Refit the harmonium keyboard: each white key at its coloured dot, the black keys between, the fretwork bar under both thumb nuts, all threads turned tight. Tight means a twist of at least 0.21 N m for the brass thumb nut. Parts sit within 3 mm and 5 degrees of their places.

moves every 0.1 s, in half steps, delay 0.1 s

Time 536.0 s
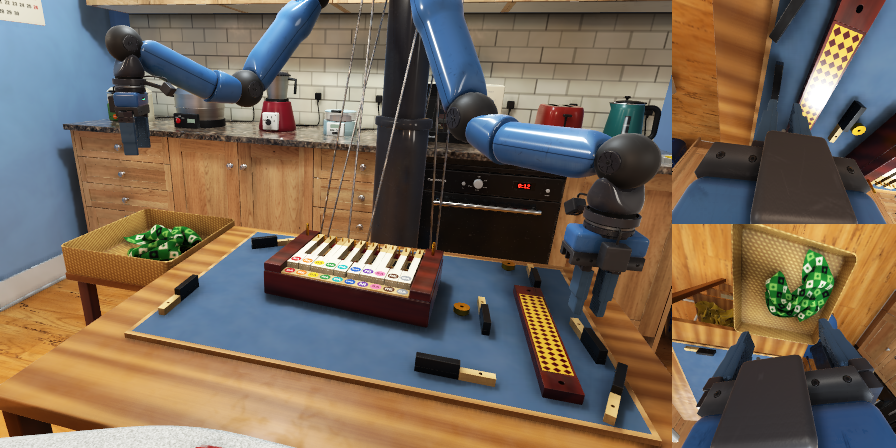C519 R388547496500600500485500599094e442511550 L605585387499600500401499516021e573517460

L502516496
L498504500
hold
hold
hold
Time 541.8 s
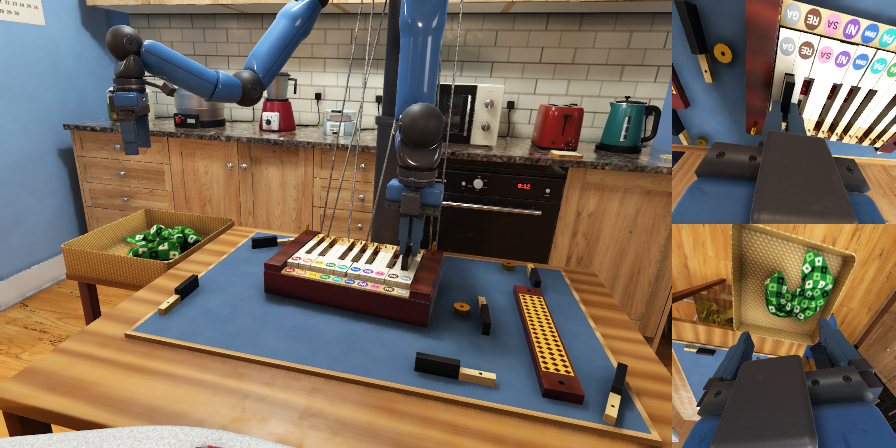C519 R388547497500600500485500599094e442511550 L541578427500600500406500534011e552534505

hold
hold
hold
L500496500
L500494500
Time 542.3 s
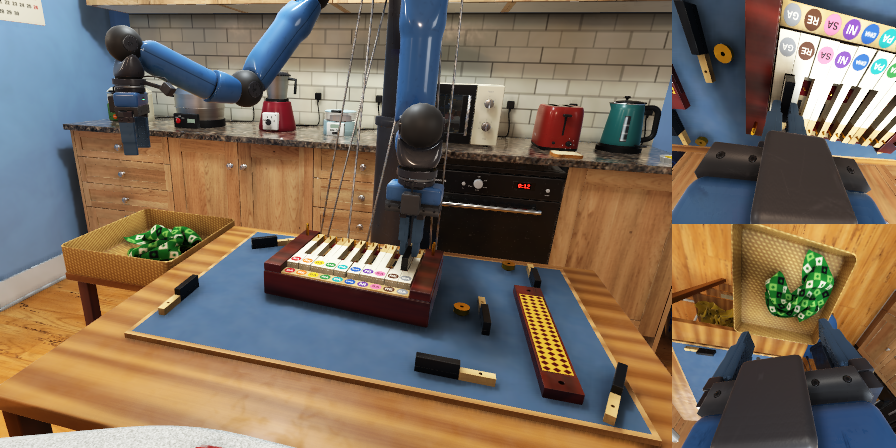C519 R388547496500600500485500599094e442511550 L541578427500600500406500534011e552534505

hold
hold
hold
hold
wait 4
L502500502
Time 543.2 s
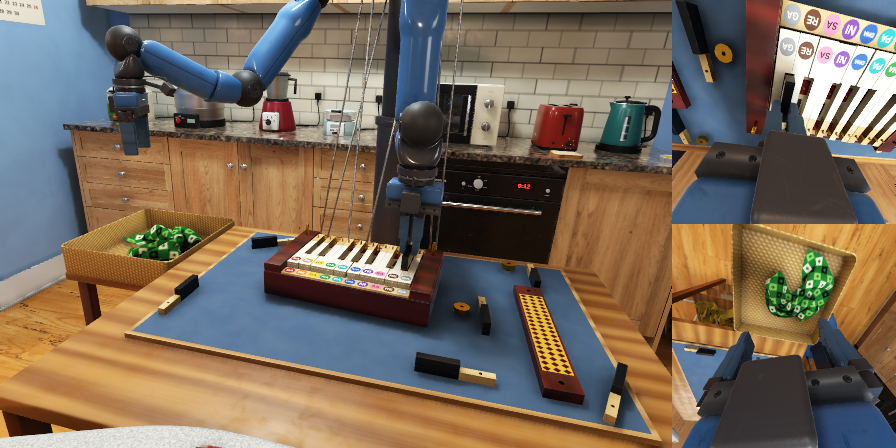C519 R388547496500600500485500599094e442511550 L541577427500600500406500534011e552534505

hold
L500502502
L500506502
L500508502
L502508500
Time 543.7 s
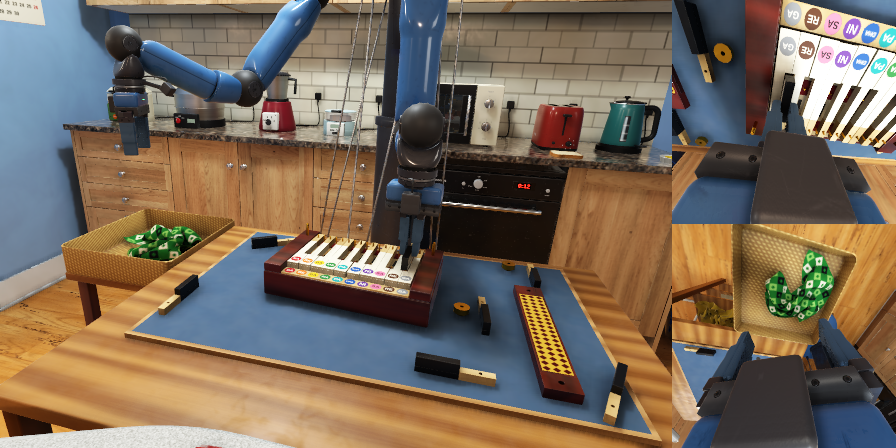C519 R388547496500600500485500599094e442511550 L541578427500600500406500534011e552534505

L502508500
L500508500
L500508500
L500506500
hold
